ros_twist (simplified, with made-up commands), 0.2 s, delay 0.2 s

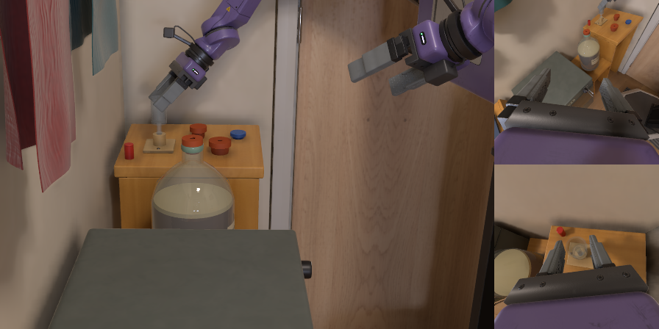R 659 -348 113, 70 4 -71, 5 -100 0, 48. L 412 281 317, 55 -63 -55, -84 -42 -35, 94. Camera 860 1244 583, -23 -90 -36, -97 24 2

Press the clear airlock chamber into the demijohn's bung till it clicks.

right_twist: {linear: {x: 0.001, y: 0.001, z: -0.002}, angular: {x: -0.01, y: -0.04, z: 0.00}}
right_gripper: {position: 0.008}
left_twist: {linear: {x: 0.000, y: 0.000, z: 0.000}, angular: {x: 0.00, y: 0.00, z: 0.00}}
left_gripper: {position: 0.094}
